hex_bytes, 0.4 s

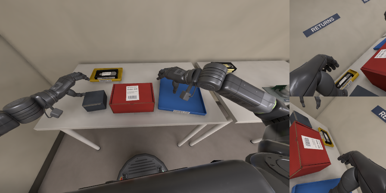R 117 357 373, -9 93 35, -71 -31 64, 96, tips 15 -10 124, 21 103 125, 4 103 125, -13 104 121, -28 102 104. L -312 361 360, 25 74 62, -28 67 -69, 67, tips 15 -6 125, 21 -88 125, 4 -88 125, -13 -88 122, -28 -90 109. Base. Head -9 49. Camera 550, 0 78 63, 100 0 0

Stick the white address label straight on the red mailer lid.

done
